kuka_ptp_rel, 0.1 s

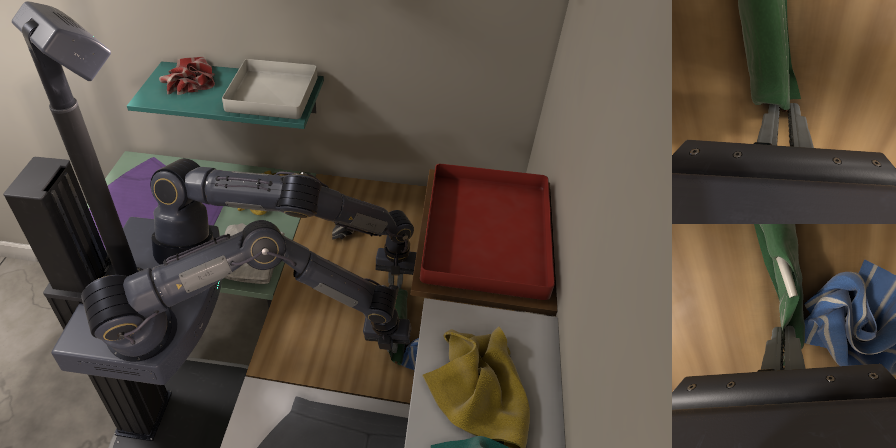R joints -32 90 -48 51 -131 -48 88, 644 15 790, 15 16 -98, 99 -6 14, 2. L joints -11 85 -55 54 -131 -56 59, 631 244 767, 2 -7 -100, -100 5 -3, 11. Torso joints 568. Base. Camera 681 -927 2154, -13 70 -70, 99 16 -2

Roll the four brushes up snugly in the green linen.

R: PTP_REL {A1 -0.07, A2 -0.26, A3 0.13, A4 0.71, A5 0.13, A6 0.33, A7 -0.48}
R: GRIP(3.4)
L: PTP_REL {A1 -0.12, A2 -0.11, A3 0.03, A4 0.32, A5 0.04, A6 0.12, A7 -0.13}
L: GRIP(1.2)
